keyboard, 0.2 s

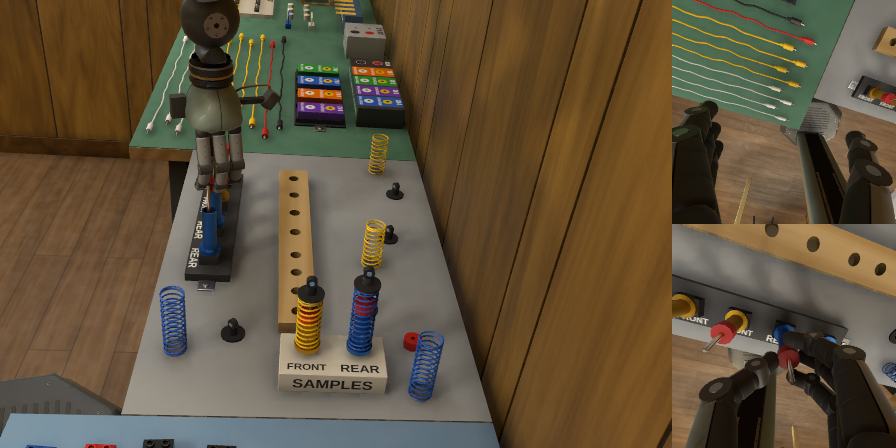R -139 522 889, 1 100 -4, 41 -4 -91, 17, tips 0 -13 143, 23 9 144, 0 21 147, -23 8 144. L -217 372 1265, 0 100 0, 27 0 -96, 126, tips 0 76 145, 23 -74 147, 0 -74 147, -23 -74 147. Base. Camera 1451, 5 55 83, 100 -8 0

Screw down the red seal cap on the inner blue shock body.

R> d1 e25 x15 thumb 0 -1 1 middle 0 -1 -1
